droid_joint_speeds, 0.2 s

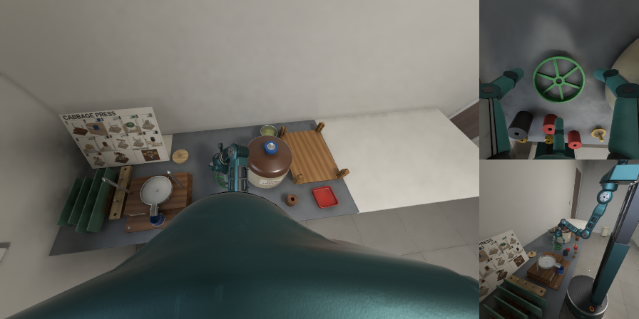R joints 7 8 104 38 -96 118, 445 25 60, 0 0 -100, -42 -91 0, 126, tips 0 -71 153, 62 36 152, -62 36 152. Torso joints 725. Base. Camera 96 -8 803, 49 -6 -87, -11 -99 0

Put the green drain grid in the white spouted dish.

[0.00, -0.06, -0.31, -0.01, 0.29, -0.23, 0.15, 0.000, 0.000, 0.000, 0.000, 0.000, 0.000, 0.000, 0.000, 0.000, 0.000, 0.000, 0.000, 0.00]
